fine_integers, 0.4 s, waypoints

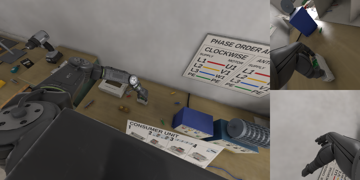R 448 -382 1493, 85 52 8, 53 -84 -15, 81, tips 13 -10 103, 18 89 104, 3 89 105, -11 90 102, -24 88 86. L 452 100 841, 0 0 -100, 5 100 0, 26, tips 13 -11 105, 14 -63 106, 6 -36 57, -8 -34 51, -17 -33 46. Base. Head 22 58. Camera 117 25 1516, 49 20 -85, 38 -93 0
44810,-38162,149271,-18123,-3699,-18739,8060,1254,-1030,10331,1775,8899,10427,331,8948,10526,-1055,8990,10218,-2363,8785,8575,45226,9954,84138,-798,-31405,43,2578,1259,-1148,10457,1371,-6323,10553,562,-3649,5667,-825,-3362,5113,-1740,-3316,4634,0,0,0,3855,10107

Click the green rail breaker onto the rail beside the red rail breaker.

44803,-38165,149276,-18118,-3705,-18748,8060,1253,-1026,10332,1776,8898,10428,330,8947,10526,-1056,8989,10218,-2364,8785,8576,44037,11405,91828,3247,-32191,493,1122,1460,-3402,10039,1569,-4123,9945,562,-3649,5367,-825,-3362,4913,-1740,-3316,4434,-8,-1,0,3831,10112
